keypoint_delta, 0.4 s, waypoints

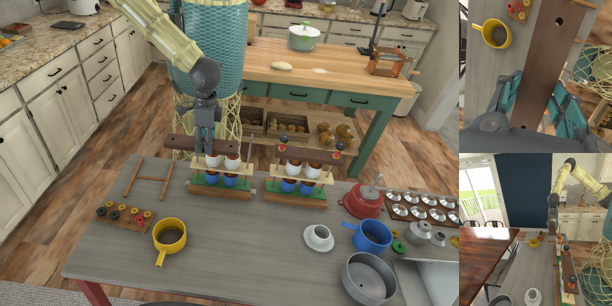R -40 546 670, 0 100 0, 10 -1 99, 58. Camera 1674, 5 66 75, 100 -7 0

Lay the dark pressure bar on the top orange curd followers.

R560461510501500508499501490
